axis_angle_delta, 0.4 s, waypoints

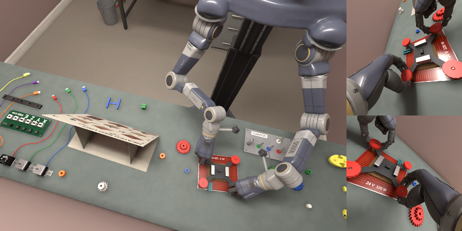R 496 -51 47, 0 0 -100, 100 8 0, 34, tips 15 21 124, 25 70 126, 6 71 125, -10 42 57, -22 42 52. L 585 121 46, 0 0 -100, -55 83 0, 34, tips 16 -22 124, 25 -71 125, 6 -71 125, -10 -42 56, -22 -41 51. Base. Camera 789 -143 921, -45 -12 -88, -32 95 3

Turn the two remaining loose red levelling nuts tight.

right position: 0.0 0.0 0.1; rotation: 0.02 -0.03 -1.00 10.8; gripper: 2.0; thumb: 0.4 3.2 -1.0; index: -0.2 -1.6 -0.4; middle: 0.0 -1.6 -0.6; ring: -0.1 0.1 -0.1; little: 0.0 0.0 0.0
left position: 0.0 0.0 0.0; rotation: 0.00 0.01 -1.00 11.1; gripper: 2.0; thumb: 0.1 -3.0 -1.0; index: -0.3 1.6 -0.5; middle: 0.0 1.5 -0.6; ring: 0.0 0.1 0.1; little: 0.1 0.1 0.1
base: 0.0 -0.1 0.0
